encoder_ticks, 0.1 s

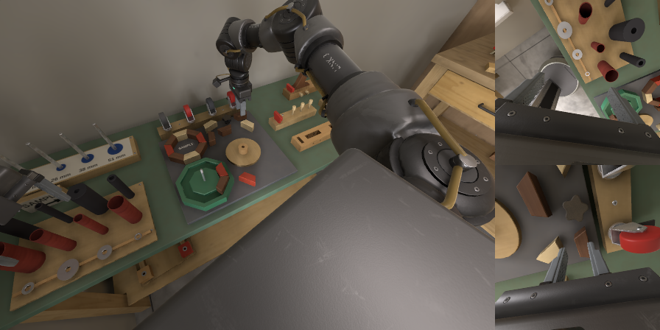R joints 97 32 -129 53 -65 25 -140, 636 -445 932, -1 0 -100, 96 -26 -1, 36. L joints 125 26 -112 123 -68 23 -138, 440 179 1110, 0 0 -100, 61 -80 0, 110. Torso joints 778. Camera 107 -46 1464, 45 -37 -82, -64 -77 0
3157,2410,582,2656,1310,2337,458,36,3473,2346,769,3445,1273,2310,480,110,778

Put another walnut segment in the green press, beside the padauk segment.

3141,2389,556,2597,1326,2372,394,36,3473,2346,769,3446,1273,2310,480,110,778
